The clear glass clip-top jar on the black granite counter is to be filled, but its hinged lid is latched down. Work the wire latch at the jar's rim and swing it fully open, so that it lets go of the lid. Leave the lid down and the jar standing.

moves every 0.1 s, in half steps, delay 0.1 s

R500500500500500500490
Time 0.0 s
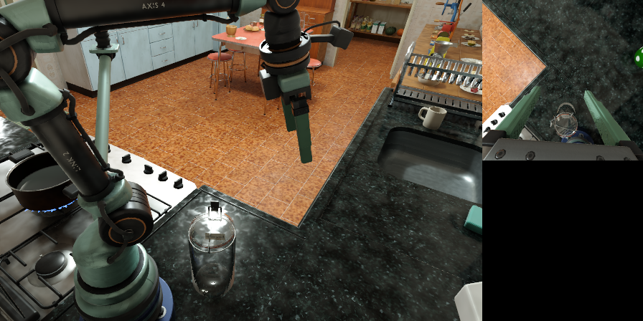C535 R528567359526596511513508401080

R487508502500502503500
R468520503502504504473
R446534505502506507500
R428546508501510511482
R418552510501510514500
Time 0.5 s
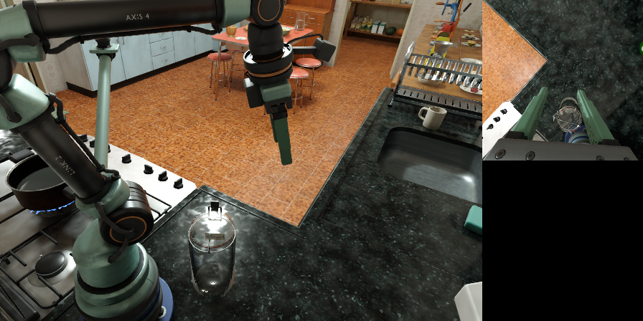C535 R520573360523597511509509401039

R416556510501508514483
R417560511499506513500
R420562511499506513496
R428562511498504511500
R438562509496504510500
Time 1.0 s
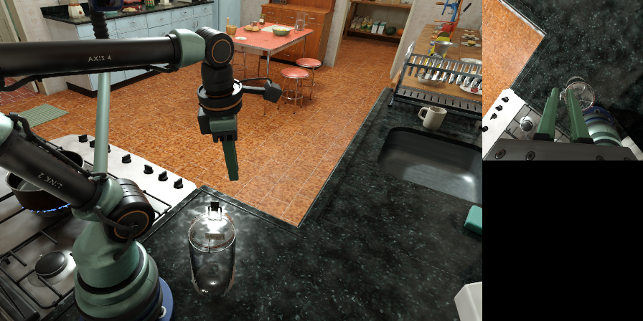C535 R498589362513599510501510400014

R455554508498506509500
R473542506497506506500
R487524502
R496510502499502501500
hold
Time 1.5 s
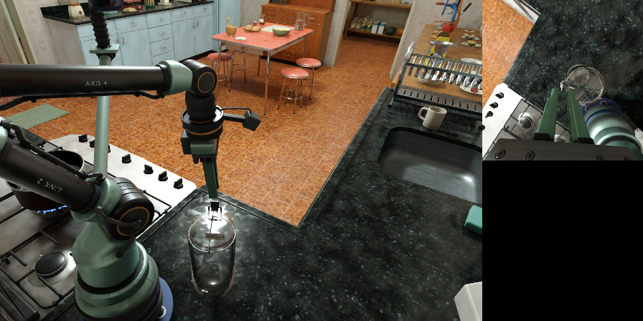C535 R490600363508599507497508400014

hold
R499502501
R500516503495500506500
R500530503491500510500
R501536501491498510500
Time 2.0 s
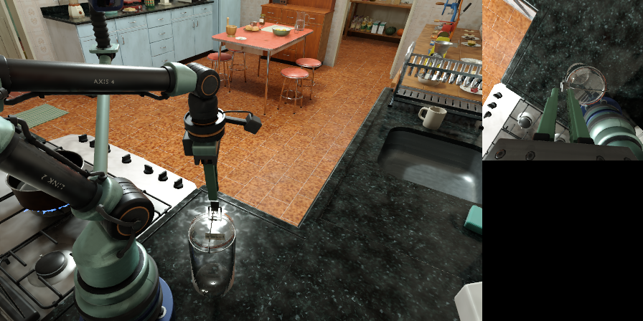C535 R490602363505600504496505400014

R501534501493498507500
R501524501496500504500
R500514500
hold
hold
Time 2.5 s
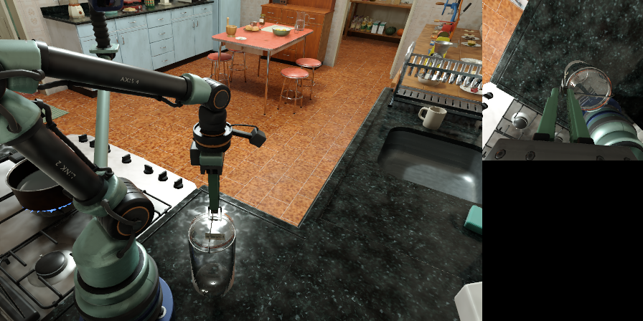C535 R490609364500600500497500400014

R500500500500500500486
hold
hold
hold
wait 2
R500502506488500513500
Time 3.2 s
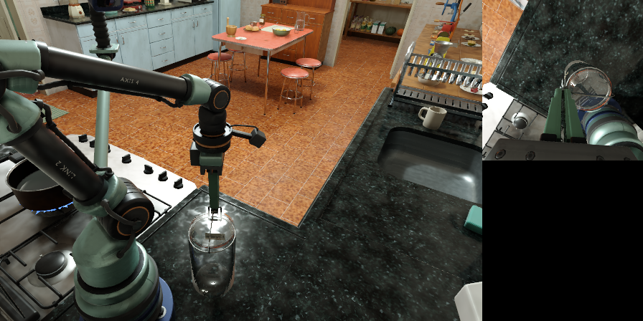C535 R490609364500600500496500400003

R501506511473502527500
R499508513465504533500
R502510507466504531500
R504510501473504524500
R506510497481504518510
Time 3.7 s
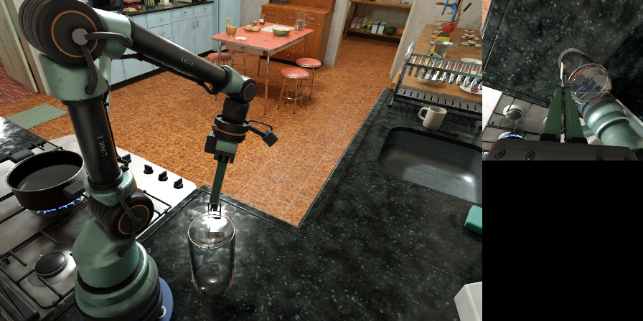C535 R490609367477594476497474403004

hold
R504508493497502503500
hold
hold
hold
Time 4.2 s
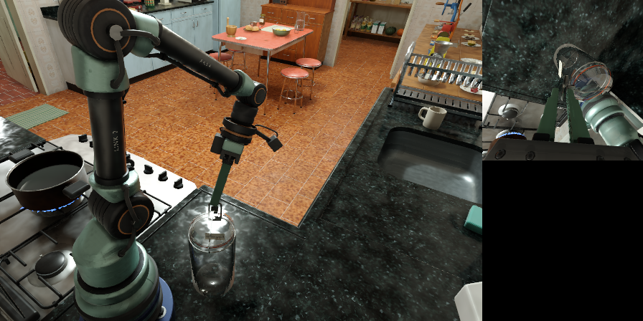C535 R490610367471591470496468405014

hold
hold
R501498511504498496500
R503498524508496491500
R503504527512496487500
R501512525516496485500
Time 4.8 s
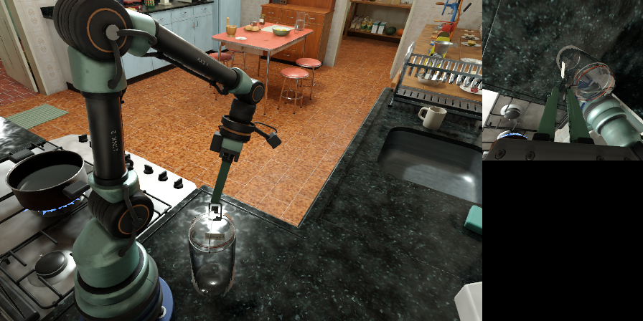C535 R490610369475593472497471404014

R503518524519496482500
R501522523522496482500
R501526517522498482500
R502528513522498482500
R502526507519498485500
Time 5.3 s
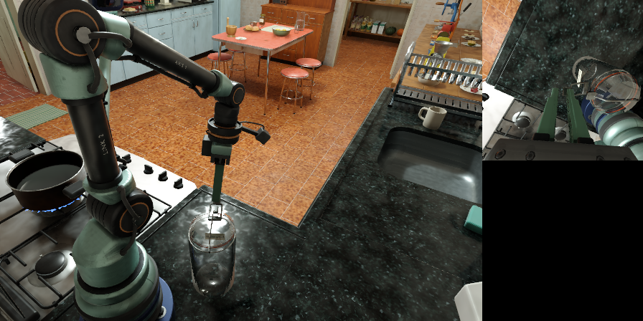C535 R490615376491599489497489401014

R502520504516498488500
R501512501511500491500
R500506500508500494500
R500504500
hold
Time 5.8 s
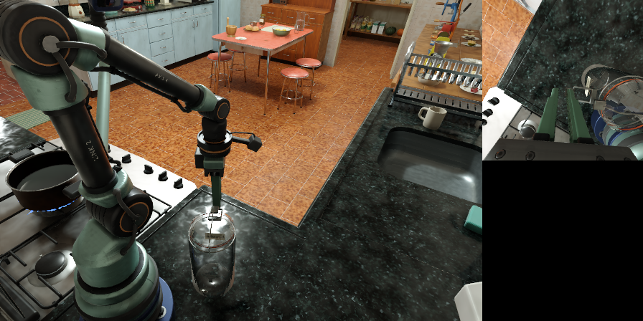C535 R491620377502600502497502400014

hold
R499482499503500497500
R500456500510500492500
R503424503516500488500
R504400504520500483540
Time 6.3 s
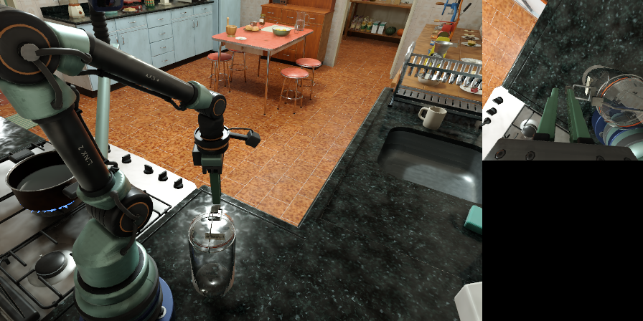C535 R491617377504600505497505400014

R505388507522500482540
R503392506519500485540
R501408501512500489533
R501426501507500495500
R501452501
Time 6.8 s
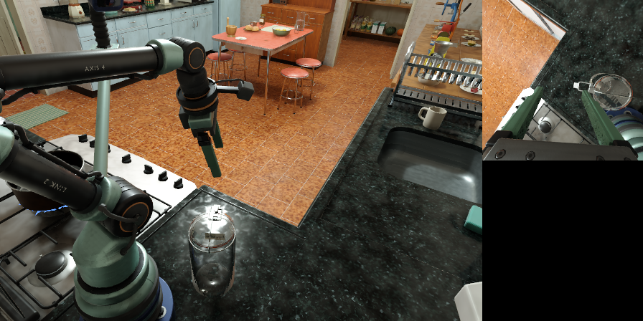C535 R492589378519595524500524403080

R500474500
R500490500
hold
R500500500
hold
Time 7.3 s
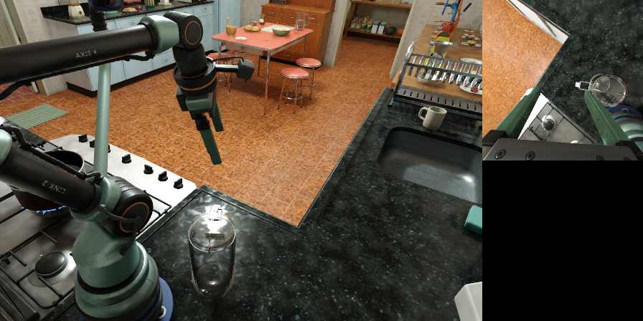C535 R492581378519595524500525403080

hold
hold
hold
hold
hold
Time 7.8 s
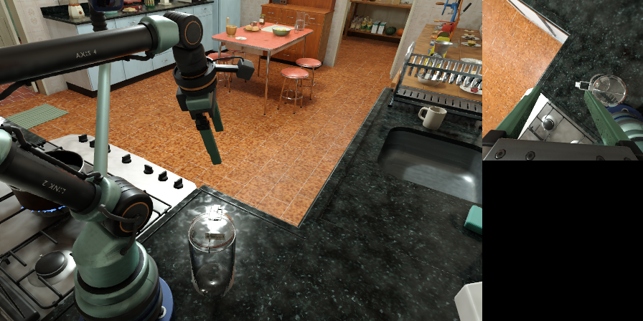C535 R492581378519595524500525403080

hold
hold
hold
hold
hold
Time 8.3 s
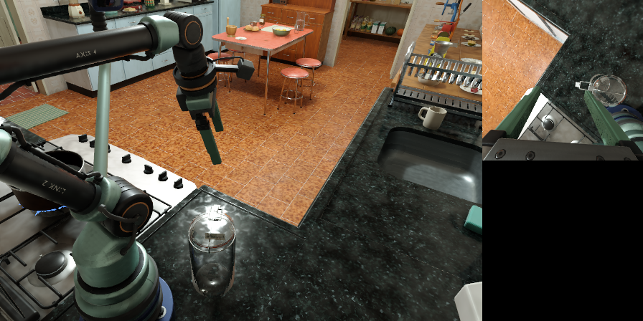C535 R492581378519595524500525403080

done
